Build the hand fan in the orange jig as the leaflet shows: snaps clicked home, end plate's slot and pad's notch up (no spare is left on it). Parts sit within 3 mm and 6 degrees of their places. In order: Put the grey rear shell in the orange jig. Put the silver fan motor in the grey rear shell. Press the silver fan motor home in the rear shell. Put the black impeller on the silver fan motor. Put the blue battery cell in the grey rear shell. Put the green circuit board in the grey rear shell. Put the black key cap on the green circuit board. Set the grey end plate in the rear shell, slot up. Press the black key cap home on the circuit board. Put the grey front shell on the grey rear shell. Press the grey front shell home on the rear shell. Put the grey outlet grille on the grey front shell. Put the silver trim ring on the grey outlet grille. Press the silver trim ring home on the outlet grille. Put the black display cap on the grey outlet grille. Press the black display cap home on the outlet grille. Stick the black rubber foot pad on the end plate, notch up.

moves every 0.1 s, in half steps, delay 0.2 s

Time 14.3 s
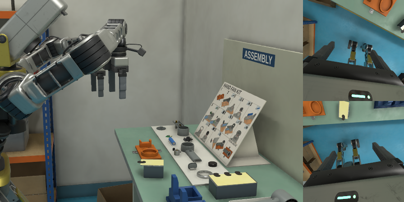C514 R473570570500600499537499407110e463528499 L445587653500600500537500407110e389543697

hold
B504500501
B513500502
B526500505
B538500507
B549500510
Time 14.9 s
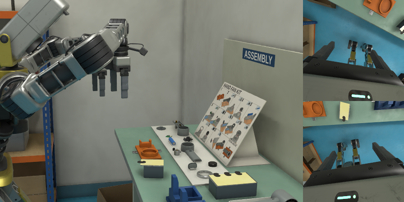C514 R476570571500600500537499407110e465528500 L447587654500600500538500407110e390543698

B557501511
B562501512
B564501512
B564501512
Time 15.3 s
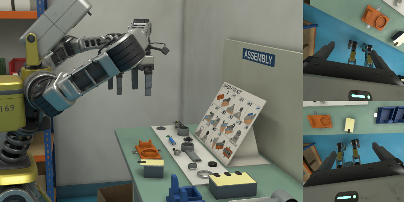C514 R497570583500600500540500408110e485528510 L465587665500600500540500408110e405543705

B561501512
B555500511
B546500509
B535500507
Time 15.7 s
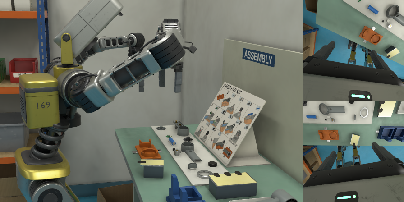C514 R521570598500600499543499410110e513528525 L487587679500600500544500410110e425543717

B523500504
B511500502
hold
hold
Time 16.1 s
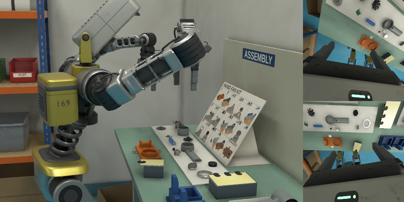C514 R534570606500600499545499411110e529528534 L498587686500600500545500411110e437543724

hold
hold
hold
hold
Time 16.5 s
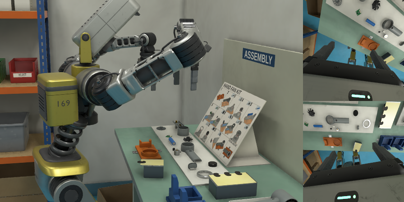C514 R533570605500600499545499411110e529528535 L498587686500600500545500411110e438543725

R508522502500502500460 L514516508500484500462
R518548505500506500460 L531534515500466500500
R528578507500508500460 L551556524500448500500
R534596510500510500466e519534504 L563570531500434500500
R536604509500512500500e519536506 L568576534500428500500
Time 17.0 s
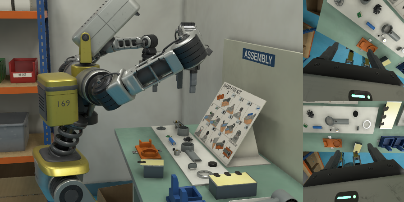C514 R535575606500600499543499410071e530530535 L501590688500600500555500417074e440544724

R536604509500512500500e520538509 L568578534501426498500
R536604509502512501500e521540512 L568578534501426498500
R535604511503512499500 L570576535501426498500
R535604511501512498500 L570576535501424498500
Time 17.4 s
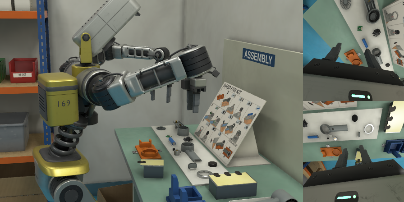C514 R543596608500600499536499407037e535538536 L515606694499600500589501455072e449549722

R536604509500512500500 L569578532499424497500
R538602510500510500500 L568578534498426499500
R536600509501510498500e514542528 L568574534500428500500
R527582508501510498500e510534524 L556560527501442498500
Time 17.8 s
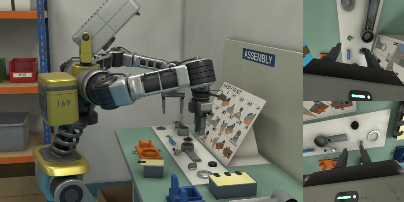C514 R550619610500600500527500404037e539547540 L529623701500600500600500509072e460557718

R520560505e506524517 L540544518501458498500
R510530503e504516509 L522522510501476498500
R504510500500502500500e501504503
hold
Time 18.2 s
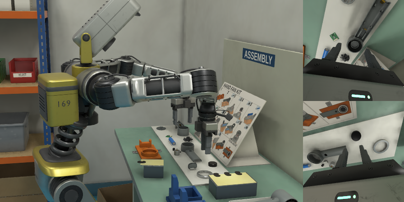C514 R557637611500600500521500402037e542555546 L541636707499600500587501550072e471566709

hold
hold
hold
hold
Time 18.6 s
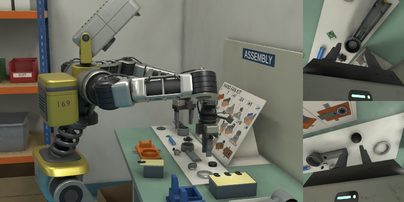C514 R557638611500600500521500402037e542556546 L542637707500600500585500553072e472566709

L499514497
L497530496
L497538498
L500532500
L500520500
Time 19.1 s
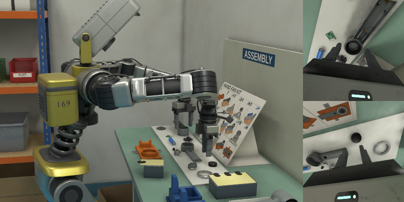C514 R557638611500600500521500402037e542556546 L542641707500600500585500553072e472568708

hold
hold
L500500500498500499481
hold
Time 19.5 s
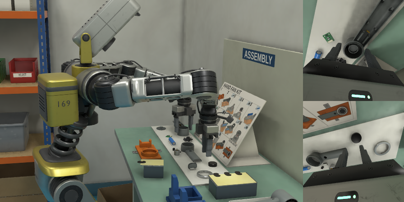C514 R557638611500600500521500402037e542556546 L542644707500600500585500553072e472570708

L500500500500500500500
hold
L500500500500500500495
hold
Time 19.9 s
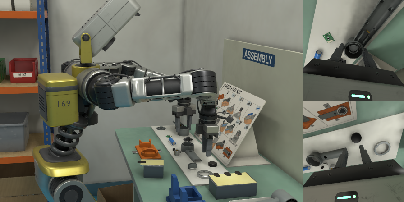C514 R557638611500600500521500402037e542556546 L542644707500600500585500553056e472570708

hold
L499482497
L492464489e492468509
Re500496500 L474458456e479458521
L455466420
L445478403
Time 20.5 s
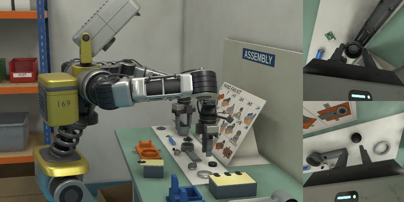C514 R557638611500600500521500402037e542555546 L541640706500600500585500553055e471567709

L441484396
L440494393
L442498394
L442500394
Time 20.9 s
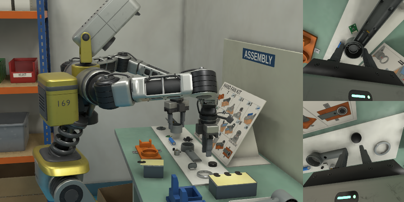C514 R557638611500600500521500402037e542555546 L530635687501600500585499553055e466560714

L442500394
L440500393e523488479
L441500396e530486471
L440502398
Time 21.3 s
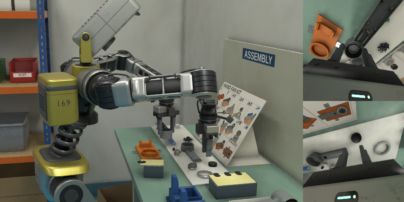C514 R557638611500600500521500402037e542555546 L517635664501600500585500553055e467558712

L445502403
L459508426
L475512454
L488510480
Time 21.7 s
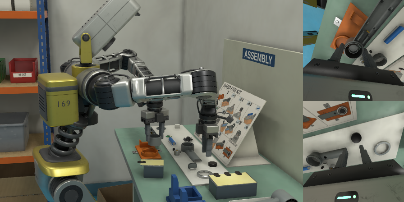C514 R557638611500600500521500402037e542555546 L505635643501600500585499553055e475557704

L497504494
hold
hold
hold
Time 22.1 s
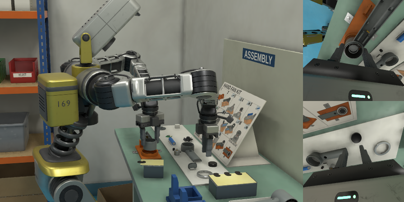C514 R557638611500600500521500402037e542555546 L501637637500600500585500553055e478558701

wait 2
L499510502500502500500
L496520503
L496524503
L499520502
L500520500
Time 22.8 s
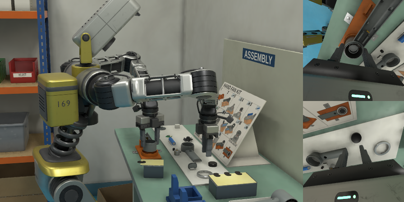C514 R557638611500600500521500402037e542555546 L501639637500600500585500552055e478559701

L501518498
L500510500
hold
L500500500502500501500
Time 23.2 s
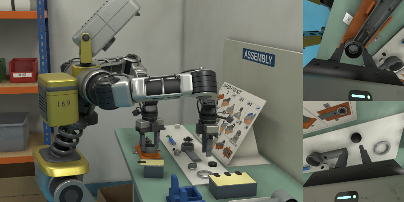C514 R557638611500600500521500402037e542555546 L501643637500600500585500552055e478562701

hold
hold
L500500500500500500511
hold
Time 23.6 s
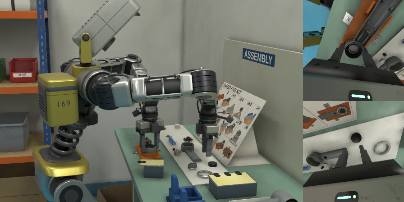C514 R557638611500600500521500402037e542555546 L501643637500600500585500552055e479562700

hold
hold
L500496500
L500476500
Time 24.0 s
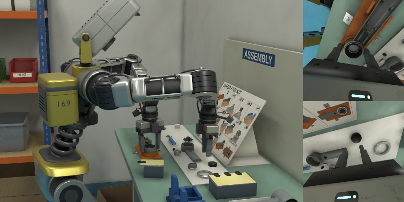C514 R557638611500600500521500402037e542555546 L501643637500600500585500552066e479562700

L506456506500506500462
L530462533500532500500
L556482564500560500500
R499500502 L571496581500572500500
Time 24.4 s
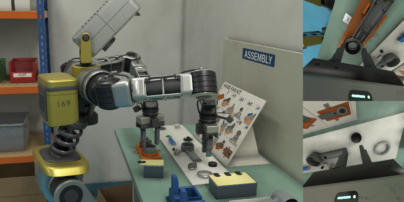C514 R557638611500600500521500402037e542555546 L502637638500600500588500548036e478559701

R496500503 L575502583500576500500
R481500517 L574506580500580500500
R462500536 L572510579500584500500
R438500557 L572512579500584500500
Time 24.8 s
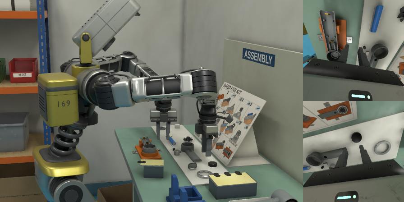C514 R556638612500600500520500402037e542555546 L517637655500600500600500497028e473559707

R422500569 L575512583501584498500e509512491
R414502576 L577512584501586498500e515516485
R417502575 L576512581501582498500
R431500562 L560510568501568498500
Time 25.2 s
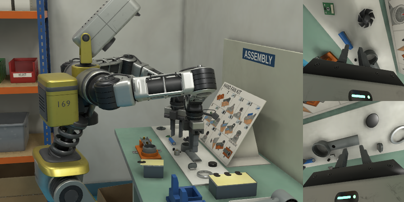C514 R543638625500600500521500402037e543555556 L533639672500600500580500440028e473563707

R450500545502500501500 L543508549501552498500
R473500524 L525504525501530498500
L509502508
hold
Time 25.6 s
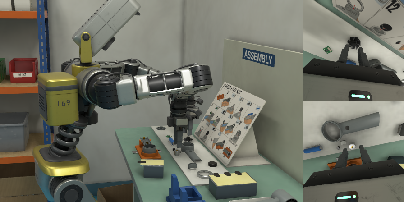C514 R529638637500600500521500402037e541555570 L545641685500600499546500411028e477568703

hold
hold
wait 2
R502512501 L501510498
R502524501 L499518497
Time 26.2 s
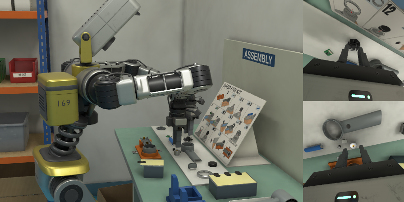C514 R529638637500600500521500402037e541555571 L546641685500600500545500411028e478568702

R503530499 L499524497
R500528500 L501522498
R500516500 L500514500
R500506500
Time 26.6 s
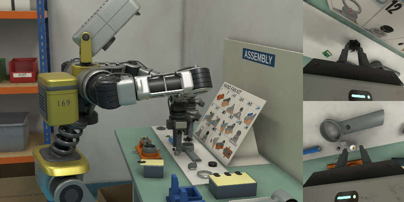C514 R530642637500600500521500402037e541558572 L546644685500600500545500411028e478570701

hold
R500500500500500500478 L500500500500500500480
hold
hold
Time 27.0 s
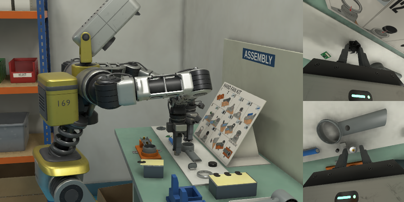C514 R530645637500600500521500402037e541559572 L545646685500600500545500411028e478571701

hold
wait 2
R491480500500500500490 L492488498500502500500
R477458501 L479474497500504500500
R447446500 L452468496500508500500
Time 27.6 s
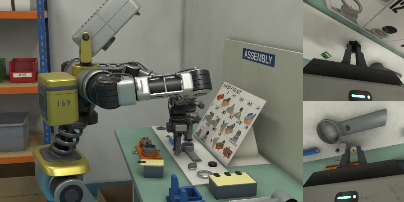C514 R530645637500600500521500402022e541559572 L545646685500600500545500411015e478571701

R418448500 L426470493500514500500
R400458499e485464531 L410478489499518502500
R398474498 L407484487499520502500
R418498500 L407488487501520503500
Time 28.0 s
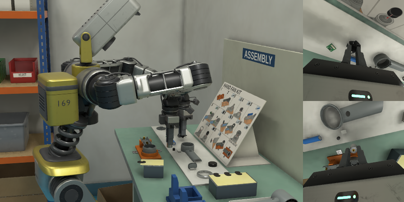C514 R519635637500600501521501402022e540553573 L536640684501600500539500408015e471566709

R445514499 L410492489502520501500e445482536
R473514499 L429494492499516502500e456482526
R493506501 L451496493499510502500e471488516
L475498495e483496509
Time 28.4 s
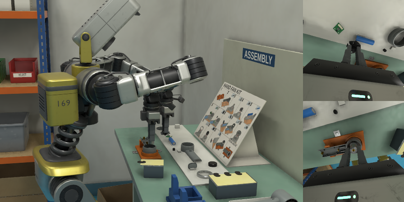C514 R502633637500600500521500402022e538550581 L516637681500600501525501403015e459561719

L491498500500502500500e494498503
Le500502500
hold
hold
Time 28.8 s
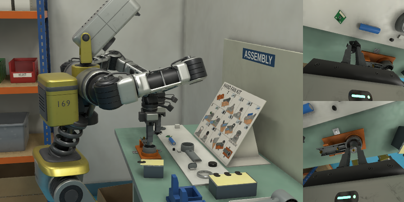C514 R501634637500600501521501402022e538550581 L510637681500600500520500402015e454560721

hold
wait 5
R500512500
R499524497498502499500
R499526497
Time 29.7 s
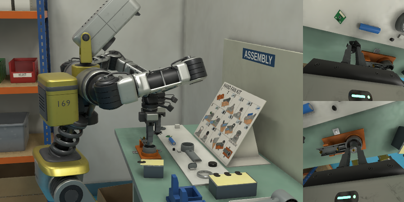C514 R501634637500600500521500402022e538550581 L510637681500600500520500402015e454560721

R500520500
R500512500
hold
hold
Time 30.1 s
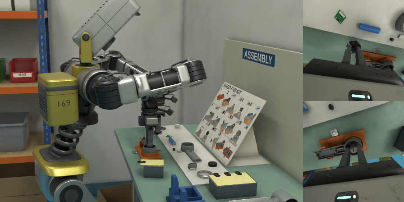C514 R501638637500600500520500402022e538553583 L510637681500600500520500402015e454560721

hold
R500500500500500500510
R500500500500500500508
hold
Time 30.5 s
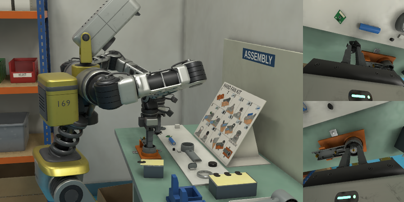C514 R501639637500600500520500402025e538553583 L510637681500600500520500402015e454560721

hold
R500498500
R502494501
R502494501
R500496500
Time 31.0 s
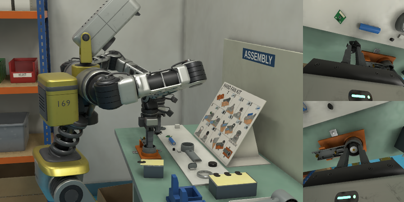C514 R501639637500600500520500402030e538553583 L510637681500600500520500402015e454560721

hold
R500500500500500500483
hold
hold
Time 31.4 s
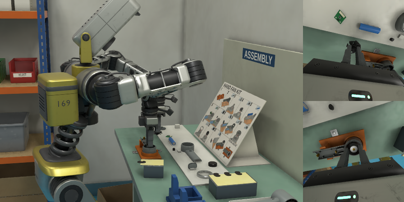C514 R501638637500600500520500402030e538553583 L510637681500600500520500402015e454560721

hold
R500506500
R500516500
R500524500
R500534500
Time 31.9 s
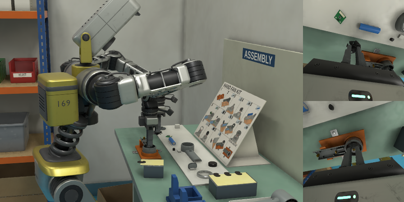C514 R501639637500600500520500402013e538553583 L510637681500600500520500402015e454560721

R499538497 L502502501
hold
hold
hold
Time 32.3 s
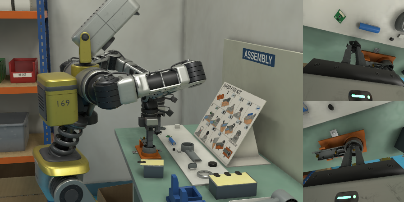C514 R501639637501600500520500402013e538554583 L509637680500600500520500402015e454560721

hold
R498516499
R501490498501500503517
R507452499502504501500
R517422503503512499500e499450474
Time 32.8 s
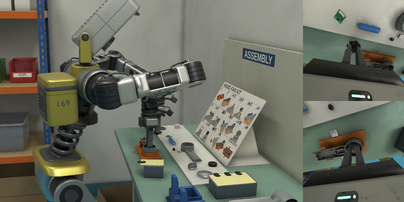C514 R501639637501600499520499402013e537554583 L509637681500600500520500402015e454560721

R537440507500538500500e500460475
R556474511499566502500e504482477
R571496512500578500500
R574504511500580500500
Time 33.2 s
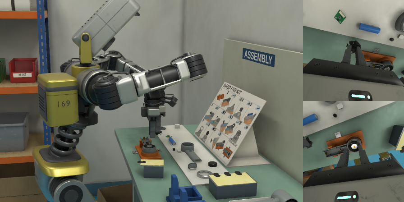C514 R505628638500600500507500400030e538547578 L510637681500600500520500402015e454560721

R574510511500580500500
R571514512500582500500
R571516512500580500500
R571516512500580500500 L500500496
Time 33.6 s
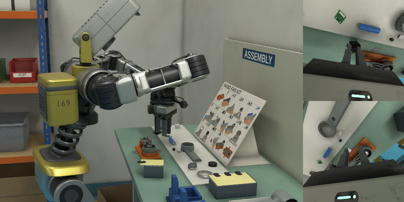C514 R520628640500600500450500413030e539547575 L510637681500600500520500402015e454560721

R569516511500580500500e500506504 L495496476
R560516511500574500500 L491490451
R543522508499550497500 L487484421
R525532505501522498500 L483482403
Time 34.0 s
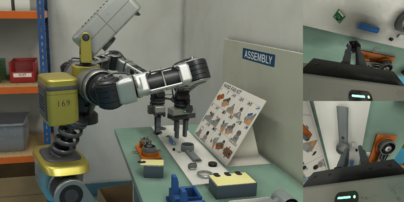C514 R535631642499600500410499457030e539550575 L509637679500600500520500402015e455560721

R511524501 L481486407
R504508500500500500500 L485490416
L484494411
L482498401
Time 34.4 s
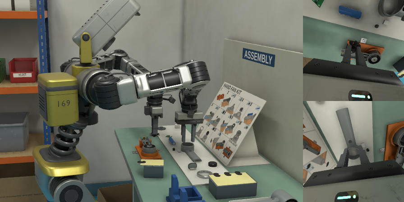C514 R542636643500600500402500479030e540553577 L506633661500600501520500402015e463558715

L484500411
L488500436e538496457
L493500467
hold
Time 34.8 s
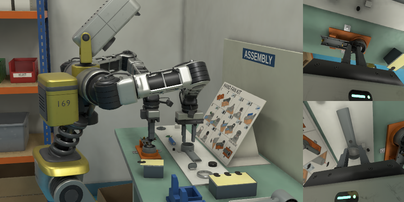C514 R542636643500600500402500479030e540553577 L502632641500600501520501402015e475558705

hold
hold
hold
hold
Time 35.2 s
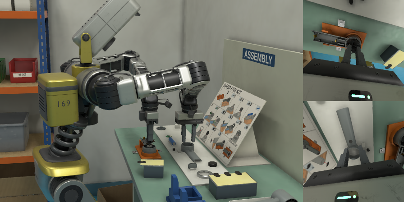C514 R542636643500600500402500479030e540553577 L501632637500600500520500402015e477558702

hold
L497508501
L496516500500502500500
L497518501
L500516500
L500510500
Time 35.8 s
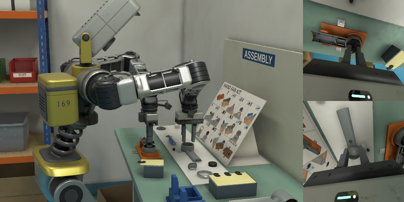C514 R542636643500600500402500479030e540553577 L501634637500600500519500402015e477559702

hold
hold
L500512500
L500522500
L500532500
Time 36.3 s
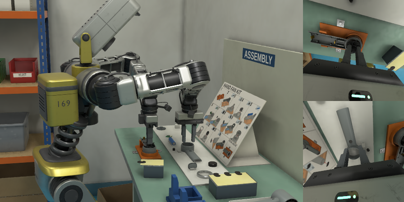C514 R542636643500600500402500479030e540553577 L501636637500600500519500402015e477560702

L500540500
L500538500
hold
hold
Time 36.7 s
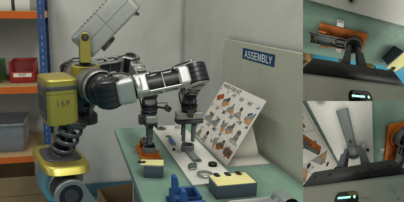C514 R542636643500600500402500479030e540553577 L501636637501600500519500402015e477560702

hold
L500538500
hold
L500536500
L500528500
L500520500
L500510500
L500502500
